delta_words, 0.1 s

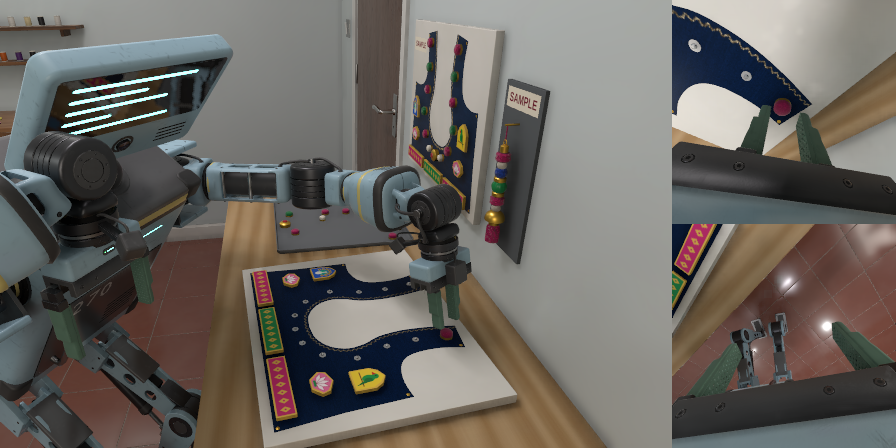R -294 372 501, 0 100 0, -36 0 -93, 110. L 193 530 710, 14 97 -18, 78 0 62, 32. Base. Camera 590, -1 43 90, 100 1 0

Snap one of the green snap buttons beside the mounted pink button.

R right 0 L left 4 up 15 away 33 tipaway 1 cw 2 B500500500
